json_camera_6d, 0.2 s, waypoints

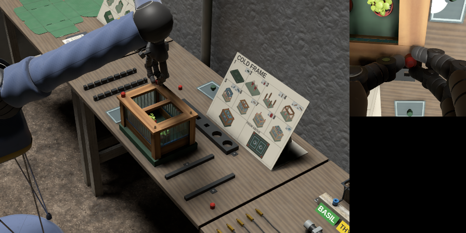R -67 -150 2263, 1 80 60, -55 -50 67, 6, tips 0 -15 177, 15 14 179, -15 12 178. Base. Camera 2237, -1 -79 -61
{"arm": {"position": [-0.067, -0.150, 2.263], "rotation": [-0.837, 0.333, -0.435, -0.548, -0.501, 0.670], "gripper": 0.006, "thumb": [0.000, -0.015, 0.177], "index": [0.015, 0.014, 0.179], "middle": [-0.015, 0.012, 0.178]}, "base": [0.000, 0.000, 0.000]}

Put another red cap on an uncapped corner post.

{"arm": {"position": [-0.067, -0.151, 2.263], "rotation": [-0.834, 0.337, -0.436, -0.551, -0.508, 0.662], "gripper": 0.000, "thumb": [0.000, -0.014, 0.176], "index": [0.015, 0.012, 0.178], "middle": [-0.015, 0.011, 0.178]}, "base": [0.000, 0.000, 0.000]}
